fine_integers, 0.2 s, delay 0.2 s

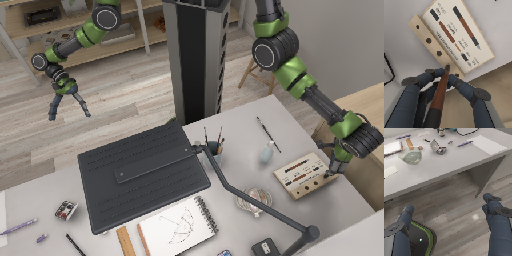R 380 -370 94, 66 35 -67, 45 -89 -3, 126, tips 0 -75 146, 12 74 147, -12 74 147. L 247 645 95, 10 6 -99, -99 -10 -11, 0, tips 0 7 145, 12 -14 147, -12 1 143. Base. Camera 830 384 922, -55 -25 -80, -38 93 -3
37958,-36999,9387,-26206,-5981,-11624,12610,0,-7484,14559,1152,7362,14675,-1151,7362,14674,24672,64456,9528,-22480,20302,-568,0,0,668,14469,1152,-1390,14657,-1151,71,14286,0,0,0

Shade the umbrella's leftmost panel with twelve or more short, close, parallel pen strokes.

37997,-36969,9396,-26211,-5984,-11618,12610,0,-7483,14560,1151,7361,14675,-1152,7361,14675,25027,64629,8918,-10288,28779,-1315,55,0,-378,13930,1151,-388,14320,-1151,134,14212,13,-6,-2
